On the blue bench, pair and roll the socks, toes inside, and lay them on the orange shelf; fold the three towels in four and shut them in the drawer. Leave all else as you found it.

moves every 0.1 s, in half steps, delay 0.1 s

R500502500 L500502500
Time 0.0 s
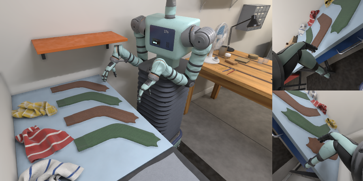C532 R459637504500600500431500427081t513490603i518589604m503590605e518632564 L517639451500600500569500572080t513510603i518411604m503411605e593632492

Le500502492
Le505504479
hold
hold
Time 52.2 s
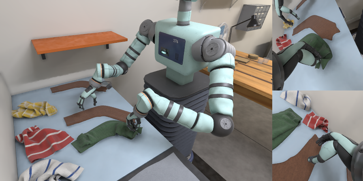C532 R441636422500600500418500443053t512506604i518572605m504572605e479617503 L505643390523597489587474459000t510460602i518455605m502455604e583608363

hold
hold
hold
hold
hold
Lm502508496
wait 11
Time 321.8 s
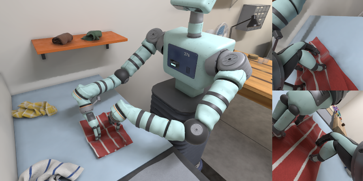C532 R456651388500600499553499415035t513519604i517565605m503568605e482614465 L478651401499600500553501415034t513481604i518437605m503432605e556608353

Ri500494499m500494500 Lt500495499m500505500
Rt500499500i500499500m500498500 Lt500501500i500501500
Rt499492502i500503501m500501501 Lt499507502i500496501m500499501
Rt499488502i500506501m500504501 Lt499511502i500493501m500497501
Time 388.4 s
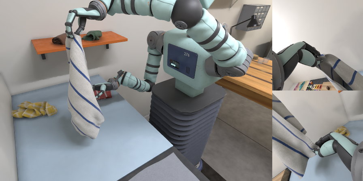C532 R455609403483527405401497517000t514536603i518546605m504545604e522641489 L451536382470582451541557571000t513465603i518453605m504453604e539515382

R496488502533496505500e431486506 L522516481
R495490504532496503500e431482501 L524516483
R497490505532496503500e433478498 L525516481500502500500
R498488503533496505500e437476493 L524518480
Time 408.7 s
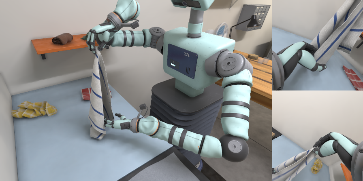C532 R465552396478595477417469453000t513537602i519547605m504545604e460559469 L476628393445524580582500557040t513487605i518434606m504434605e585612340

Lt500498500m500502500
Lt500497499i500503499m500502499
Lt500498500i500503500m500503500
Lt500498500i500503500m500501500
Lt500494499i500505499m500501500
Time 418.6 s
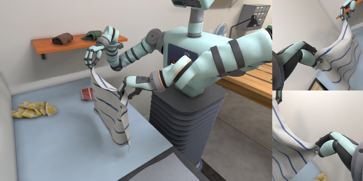C532 R452577419482586452450450430000t513537602i519546605m504545604e472610502 L493577359458590514591542500000t513466604i518455604m503459605e596515338

hold
hold
hold
hold
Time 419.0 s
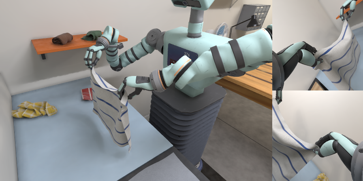C532 R452577419482586452450450430000t513537602i519546605m504545604e472610502 L493577359458590514591542500000t513466604i518455604m503459605e596515338

hold
hold
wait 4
Le501508496
Le506518487
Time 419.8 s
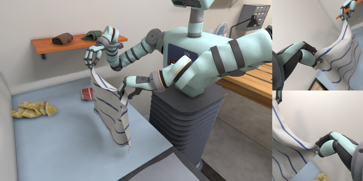C532 R452577419482586452450450430000t513537602i519546605m504545604e472610502 L493577359458590514591542500000t513466604i518455604m503459605e596515338

Le509522484
L502502501e509524484
Le507528483
Le511532481
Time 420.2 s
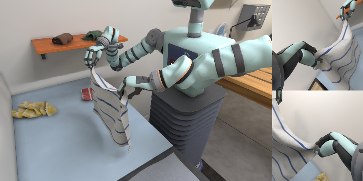C532 R452577419482586452449450430000t513537602i519546605m504545604e472610502 L493577359458590514591542500000t513466604i518455604m503459605e598521334

Le509538480
Le510544478
Le509548477
Le506554477
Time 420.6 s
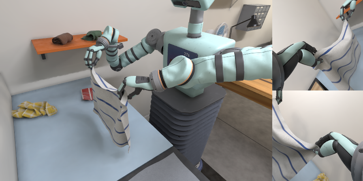C532 R452577419482586452450450430000t513537602i519546605m504545604e472610502 L493577359458590514591542500000t513466604i518455604m503459605e600531329

Le505556479
Le504558481
Le500560483
Le497566483
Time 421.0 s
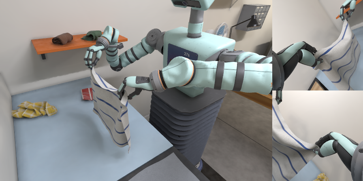C532 R452577419482586452450450430000t513537602i519546605m504545604e472610502 L493577359458590514591542500000t513466604i518455604m503459605e601543325

Re499500497 L502500504e495572487
Le494554491
L502500501
hold
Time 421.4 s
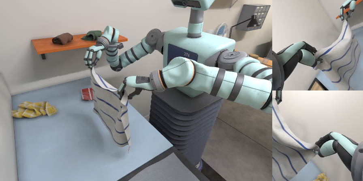C532 R452577419482586452450450430000t513537602i519546605m504545604e471611502 L493577359458590514591542500000t513466604i518455604m503459605e600554323

hold
hold
hold
R484502491503502499500 L484502489500494500500
R465504481504504498500 L467502477499486497500
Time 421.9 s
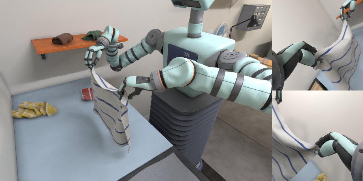C532 R451577419482586452449451430000t513537602i519546605m504545604e471610501 L492577358458590513591542501000t513466604i518455604m503459605e599554323

R458504476503504499500e493492471 L461502476499484497500
R460502477503504499500e494492469 L461502476498484499500
R461502478504506501500 L462502474497484498500
R463502477504506501500 L464502475497484498500
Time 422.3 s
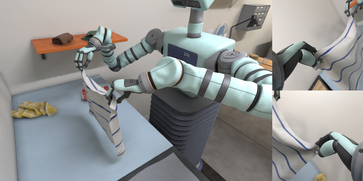C532 R441578413482588456446454430000t513537602i519546605m504545604e469608495 L483578352459591508591540512000t513466604i518455604m503459605e590556323

R461502476503504499500 L464502475497484498500
R460502477503504499500 L464502475498484499500
R460502477504506501500 L463502477498484499500
R460502477504506501500 L462502474497484498500
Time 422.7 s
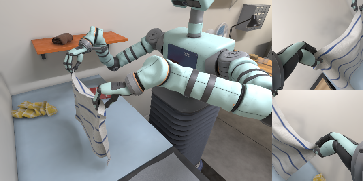C532 R432579407481589460443456430000t513537602i519546605m504545604e467604490 L474578346460592502590538522000t513466604i518455604m503459605e581557324

R461502478503506499500 L462502474497484498500
R466504479502504501500 L467504477498484499500
R481508489502502501500 L482508488
R498512499 L498512499
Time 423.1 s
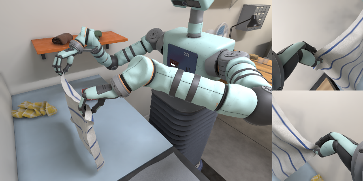C532 R424580403480590462441458431000t513537602i519546605m504545604e466601486 L467579341462592497587537531000t513466604i518455604m503459605e574558326

R505514503 L507514505
R507514505 L507514505
R505516503 L505516503
R505516503 L503516502
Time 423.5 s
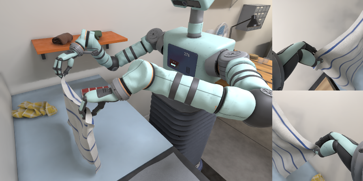C532 R425583403480590462441458431000t513537602i519546605m504545604e467603487 L468582341461592496587538531000t513466604i518455604m503459605e575559326

R503510502 L502510504
hold
hold
hold
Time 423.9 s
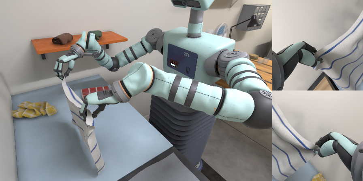C532 R425584404480590462441458431000t513537602i519546605m504545604e467604487 L468583342462592497587538531000t513466604i518455604m503459605e575560326

hold
hold
R515512510e508512503 L515512510499498497500
R527522521504500498500e512522511 L528522519
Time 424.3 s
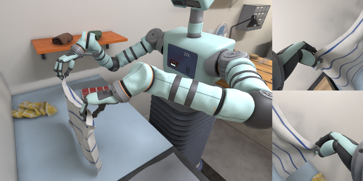C532 R427586405480591463441459431000t513537602i519546605m504545604e468605488 L470585343463593496588537532000t513466604i518455604m503459605e576560326

R530524523e510520517 L531524522501500498500
R531524522504500498500 L531524522502500497500
R531526522505500496500 L531526522501500496500
R530526520503500495500 L530526520501500496500
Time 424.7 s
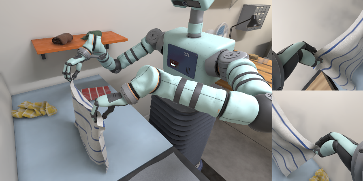C532 R433590409482592465440461430000t513537602i519546605m504545604e471610492 L476590347464593497588535532000t513466604i518455604m503459605e580562324

R530526520502500497500 L530524520502500497500
R530526520504500498500 L531526522502502497500
R530524520505500496500 L531526522501502496500
R530524523505500496500 L530524520501500496500
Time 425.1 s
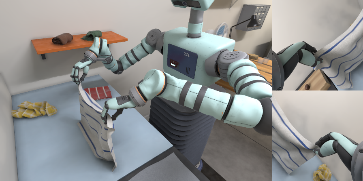C532 R439596414484593468439465429000t513537602i519546605m504545604e474614497 L482595351467594498589532531000t513466604i518455604m503459605e583564324

R531526522503500495500 L529526522502500494500
R530526520505498496500 L529526522502502494500
R528526519505498496500 L530526520503502495500
R528526519506498495500e514514515 L530526520503502495500
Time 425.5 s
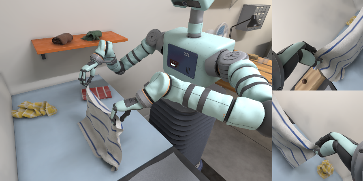C532 R446601418487595470439469427000t513537602i519546605m504545604e477617502 L488601356470596500591528531000t513466604i518455604m503459605e586565323

R530526520506498495500 L530526520502502494500
R530526520505498496500 L530526520502502494500
R530526520505498496500 L530526520502502494500
R530526520506498495500 L530526520502502494500
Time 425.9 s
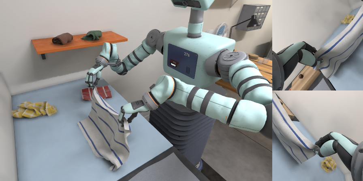C532 R452607423490596474439474425000t513537602i519546605m504545604e480620507 L495607360474597501592524530000t513466604i518455604m503459605e588567323

R530526520506498495500 L529526522502502494500
R528526519505498496500 L529526522502502494500
R528526519505498496500 L530526520502502494500
R530526520506498495500 L530526520502502494500
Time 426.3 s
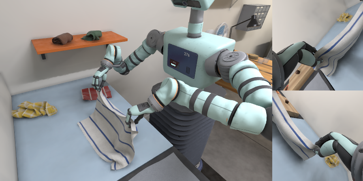C532 R459612427494597478439479423000t513537602i519546605m504545604e483622512 L501612365479598503594519529000t513466604i518455604m503459605e590569323

R530526520506498495500 L530526520502500494500
R530526520505498496500e519510518 L530526520502502494500
R530526520505498496500e520512516 L529526522502502494500
R526524518505498496500e516508516 L526524518501502496500
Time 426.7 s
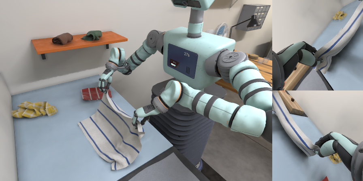C532 R465618432497598482440484422000t513537602i519546605m504545604e488624516 L508618369483598504595515529000t513466604i518455604m503459605e592572323

R516516511 L516514511
R505506506501500498500 L507504505501500498500
hold
hold
